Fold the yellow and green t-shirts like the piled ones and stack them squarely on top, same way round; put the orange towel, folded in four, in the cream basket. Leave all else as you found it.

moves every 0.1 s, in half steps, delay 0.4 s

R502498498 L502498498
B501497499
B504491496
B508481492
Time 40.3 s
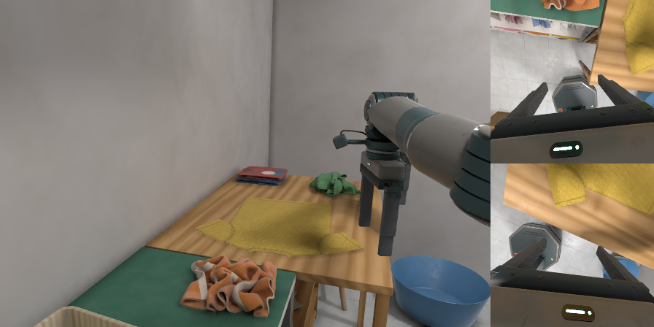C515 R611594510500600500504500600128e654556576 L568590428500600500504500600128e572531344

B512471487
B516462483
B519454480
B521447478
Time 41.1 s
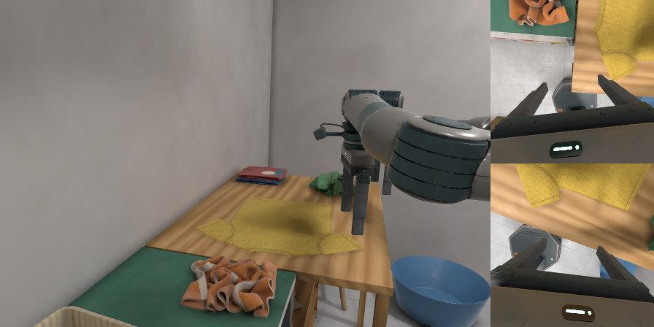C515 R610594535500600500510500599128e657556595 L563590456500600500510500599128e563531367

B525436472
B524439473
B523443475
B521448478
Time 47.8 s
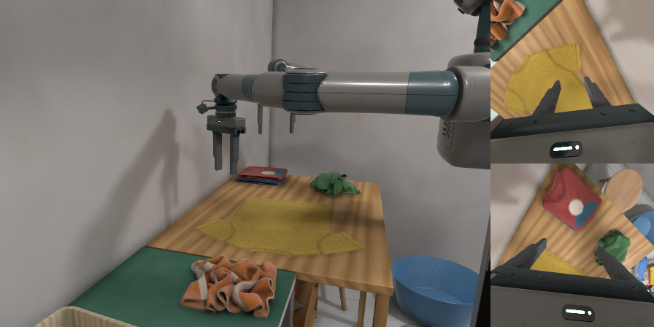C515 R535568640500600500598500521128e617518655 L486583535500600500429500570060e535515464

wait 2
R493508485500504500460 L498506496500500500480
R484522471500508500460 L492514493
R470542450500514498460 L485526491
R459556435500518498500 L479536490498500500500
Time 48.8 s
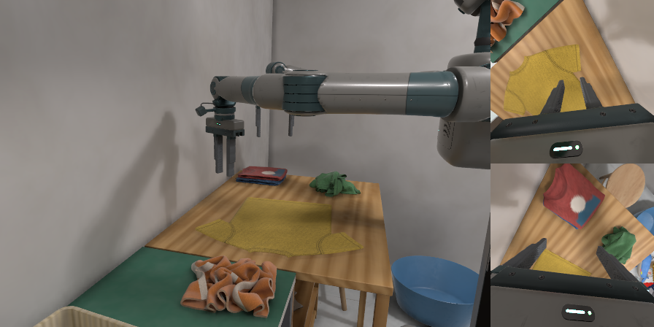C515 R532572635501600500599499517116e615520653 L485586534501600500429500570040e536516464

R450572418500522500500 L475544490498500498500
R450572420500524498500 L475544490
R450572420500522498500 L475546490
R450570420500524498500 L475546490498500500500
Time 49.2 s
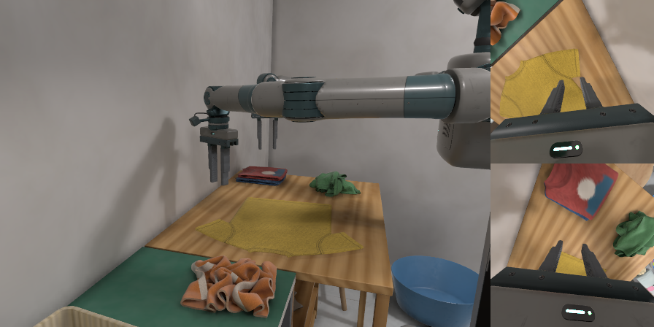C515 R524584623502600500600498504040e606525645 L480593533501600499428502570040e536520468

R450570418500522500500 L475544490
R452570420500522500500 L477544490
R459560433500520500500 L481534491
R468546445500516500500 L489524491e543522614
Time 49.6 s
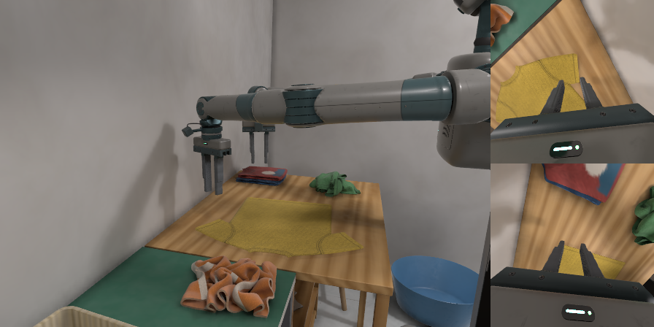C515 R517594612504600499600496493040e597531635 L476600532503600498428503570040e538524475

R480528466 L499514492e537516593
L508506495498498500500
hold
hold
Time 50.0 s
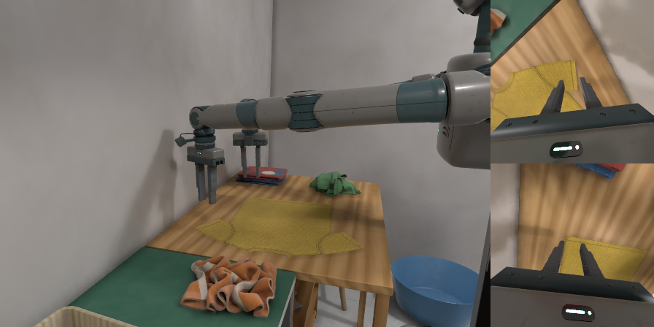C515 R509606599505600498598495481040e589536622 L472607531503600497428504570040e541528485

hold
hold
hold
hold
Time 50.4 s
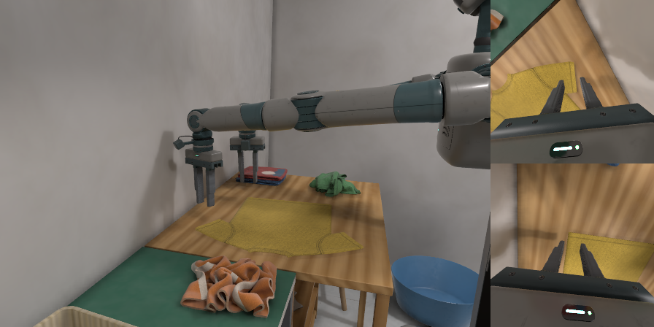C515 R506609595505600498597495477040e586538617 L470609530504600497428505569040e545529497

hold
R504498500
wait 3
L510498495
R502504498e493508489 L510506495e500512500
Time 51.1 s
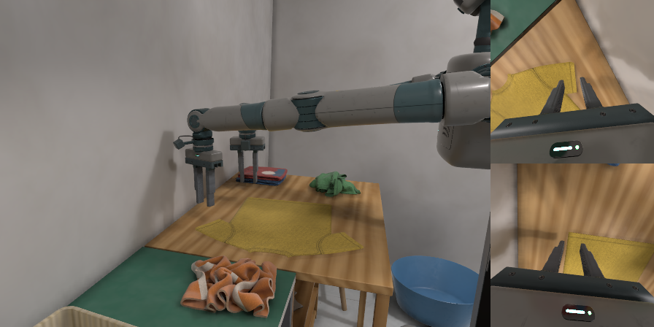C515 R506609595505600498597495477040e586538617 L470609530503600497428505569040e546529497

R502520498e493524489 L510520495e500528500
R502538498e495544490 L510538495e500546500
R502554498e495558490 L510552495e500560498
R502556500e495562490 L510556495e500564498
R504550498e495554490 L510550495e500556498
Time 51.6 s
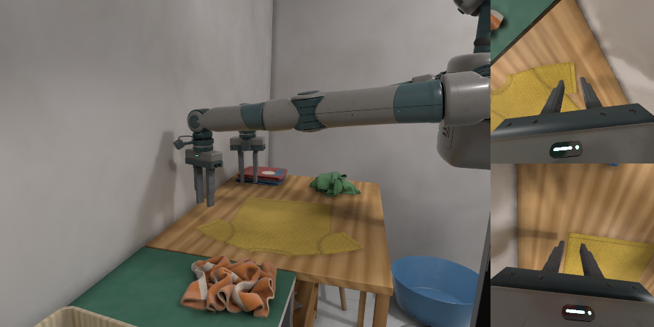C515 R506610595505600498597495477040e586538617 L470610530503600497428504569040e546529497

R504532498e495538490 L510532495e500540498
R504516498
hold
hold
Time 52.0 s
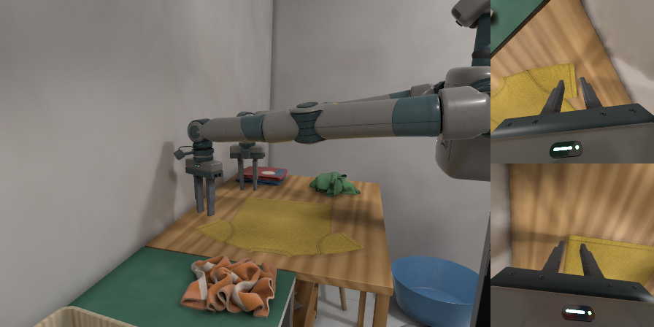C515 R506619595505600498597495477040e586546617 L470618530503600497428505569040e546537497

hold
hold
L510498495e511502517
R504498498 Le514500527 B501500500
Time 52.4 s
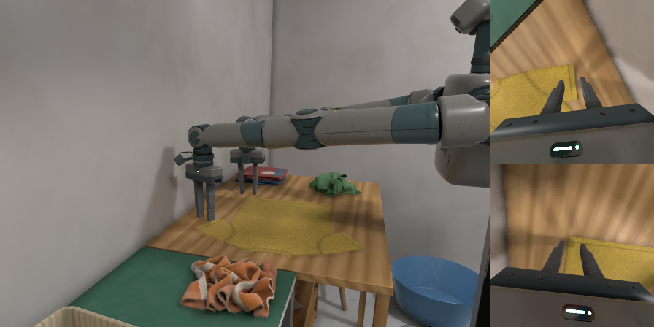C515 R506622595505600498597495477040e586550617 L470621530503600497428505569040e546542497

L512496495
R506496498 L512498495 B502500500
hold
R506496496 L510496495 B502500500
hold
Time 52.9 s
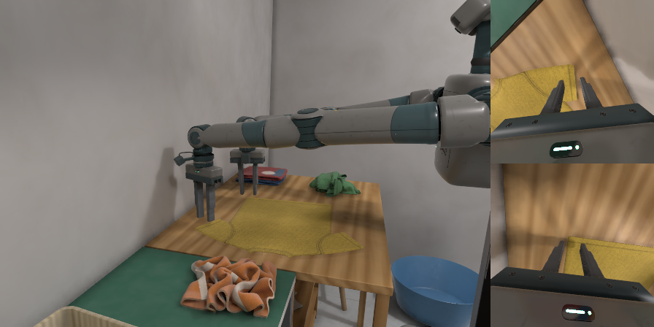C515 R506622595505600498597495477040e586551617 L470622530503600497428504569040e547541500

L510496495
hold
hold
hold
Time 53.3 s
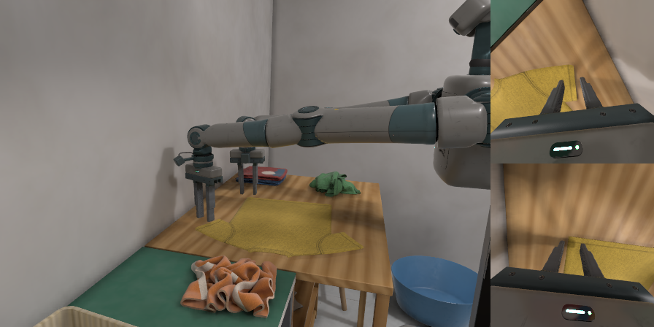C515 R506622595505600498597495477040e586551618 L470622530503600497428505569040e548541504

hold
L508498495500500500500
L506496496
L504492498
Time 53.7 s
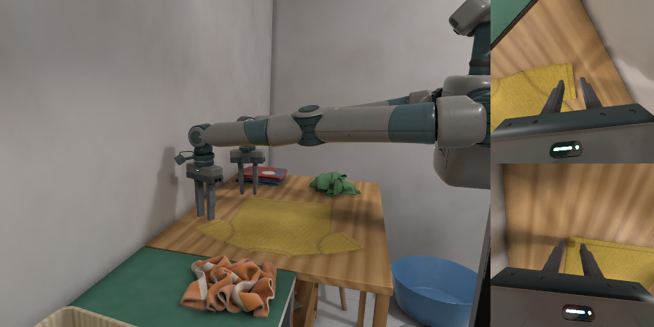C515 R506622596505600498597495477040e586551619 L470621532503600497429504570040e548540505

L504488506502502502500
L502486504e485504465
L504484502504500502500e483508463
L504482500e478506446
L508482497502498502500e475506436
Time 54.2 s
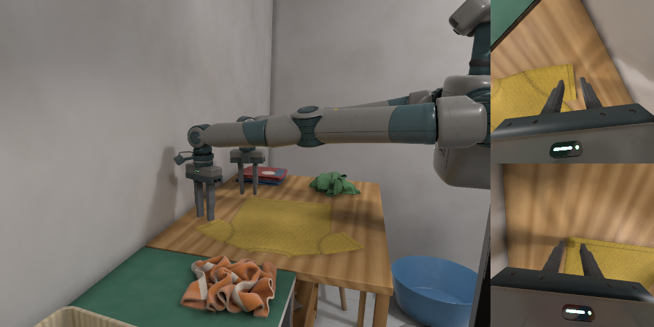C515 R506622595505600498597495477040e586551618 L470621531503600497428505570040e547541502

L515484493e475504428
L525486488e474504426
L531488484
L535490483
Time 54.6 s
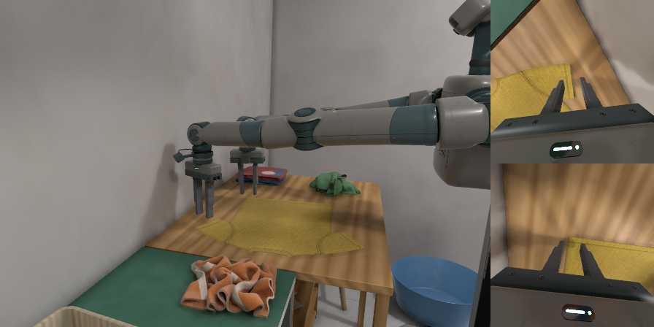C515 R506622595505600498597495477040e586551619 L469619533502600498429503570040e544542496

L539492483500500498500
L540496481500500496500
L540498481498500496500
L533500482498500496500
